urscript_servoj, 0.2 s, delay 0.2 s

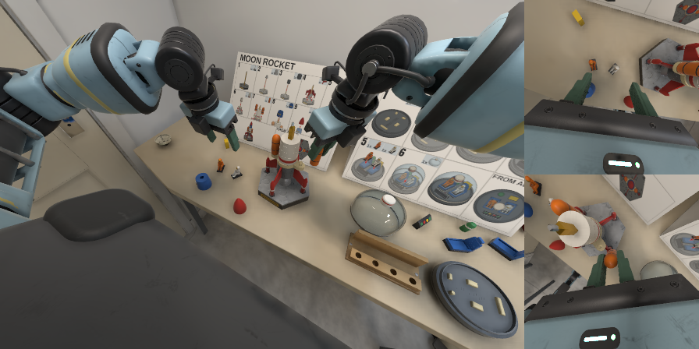R joints 132 7 -89 84 -83 80 -159, 524 74 175, 14 21 -97, 83 -55 0, 20. L joints 125 67 -82 123 86 -91 56, 471 311 150, 26 0 -97, 0 -100 0, 68. Torso joints 366. Base. Camera 196 38 444, 57 32 -75, 49 -87 0
servoj([2.3124, 0.1206, -1.5535, 1.4577, -1.4531, 1.3963, -2.7762]) # right
rq_move(209) # right
servoj([2.1802, 1.1720, -1.4242, 2.1451, 1.5070, -1.5932, 0.9694]) # left
rq_move(97) # left
set_torso([0.366])
set_base([0.000, 0.000, 0.0000])

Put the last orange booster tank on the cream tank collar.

servoj([2.3126, 0.0623, -1.5372, 1.4082, -1.4374, 1.4033, -2.8534]) # right
rq_move(221) # right
servoj([2.1813, 1.1715, -1.4234, 2.1459, 1.5077, -1.5939, 0.9706]) # left
